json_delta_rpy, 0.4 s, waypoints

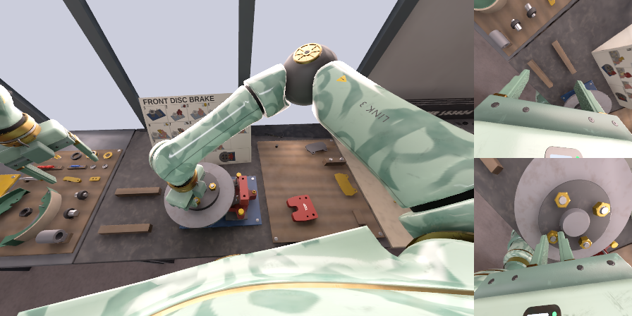R 321 73 134, 0 0 -100, 87 -49 0, 20. L 430 368 245, 0 0 -100, 53 -85 0, 89. Base. Head -12 54. Camera 117 -14 601, 57 -12 -81, -21 -98 0

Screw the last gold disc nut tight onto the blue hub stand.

{"right": {"position": {"x": -1.9, "y": -1.2, "z": -0.4}, "rotation": {"roll": -0.5, "pitch": -0.3, "yaw": -54.8}, "grip": 0.00}, "left": {"position": {"x": -0.3, "y": -0.3, "z": 0.2}}}
